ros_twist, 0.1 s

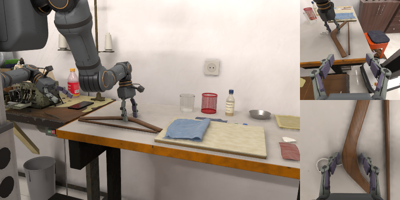R 508 -281 21, -7 -16 -98, -92 39 0, 64. L 451 30 107, -19 -86 -47, -98 21 0, 90. Camera -687 -624 408, 95 20 -24, 21 -98 1

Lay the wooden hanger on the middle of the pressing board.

right_twist: {linear: {x: 0.000, y: 0.000, z: 0.000}, angular: {x: 0.00, y: 0.00, z: 0.00}}
right_gripper: {position: 0.064}
left_twist: {linear: {x: 0.000, y: 0.000, z: 0.000}, angular: {x: 0.00, y: 0.00, z: 0.00}}
left_gripper: {position: 0.090}
